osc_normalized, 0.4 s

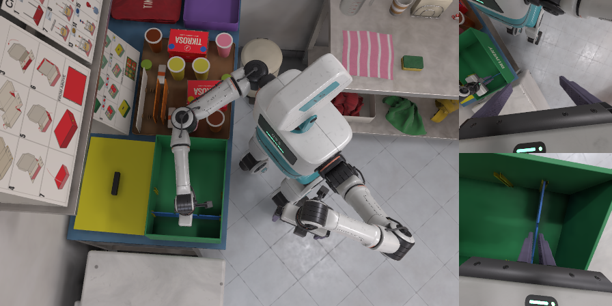R 530 -21 94, 0 0 -100, 65 76 0, 14. L 298 273 494, 0 0 -100, -50 87 0, 128. Base. Camera 594 260 1836, -19 -22 -96, -80 60 3

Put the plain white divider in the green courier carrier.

[-0.034, -0.161, 0.417, 0.001, -0.006, -0.084, 0.78, 0.000, 0.000, 0.000, 0.000, 0.000, 0.000, -1.00, 0.000, 0.000, 0.000]
